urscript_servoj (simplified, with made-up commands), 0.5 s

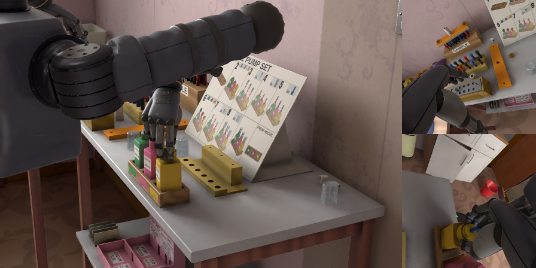R joints 103 17 -111 106 -55 95 46, 353 -86 937, 0 0 -100, -82 -57 0, 26, tips 14 27 124, 24 67 125, 5 68 125, -10 42 56, -22 42 51. L joints 1 73 34 130 77 -96 29, 397 396 1080, 0 0 -100, -100 0 0, 96, tips 15 12 123, 21 -106 124, 4 -106 125, -13 -107 122, -28 -104 102. Torso joints 671. Base. Camera -428 -1013 1413, 65 68 -34, 73 -68 1
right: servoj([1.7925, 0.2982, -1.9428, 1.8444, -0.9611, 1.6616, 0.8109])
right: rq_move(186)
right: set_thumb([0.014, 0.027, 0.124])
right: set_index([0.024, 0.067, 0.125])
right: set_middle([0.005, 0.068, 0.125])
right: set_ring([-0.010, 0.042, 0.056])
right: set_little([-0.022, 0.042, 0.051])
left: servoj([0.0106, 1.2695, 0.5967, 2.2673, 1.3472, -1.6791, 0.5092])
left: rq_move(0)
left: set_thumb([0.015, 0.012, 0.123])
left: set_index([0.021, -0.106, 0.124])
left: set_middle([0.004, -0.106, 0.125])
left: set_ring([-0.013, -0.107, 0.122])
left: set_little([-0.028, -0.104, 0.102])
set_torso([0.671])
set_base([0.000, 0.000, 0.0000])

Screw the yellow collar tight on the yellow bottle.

right: servoj([1.7827, 0.3660, -1.9446, 1.8272, -0.8898, 1.5832, 0.9711])
right: rq_move(226)
right: set_thumb([0.019, 0.068, 0.104])
right: set_index([0.020, 0.045, 0.117])
right: set_middle([0.005, 0.046, 0.115])
right: set_ring([-0.010, 0.044, 0.055])
left: servoj([0.0117, 1.2731, 0.5935, 2.2682, 1.3481, -1.6770, 0.5125])
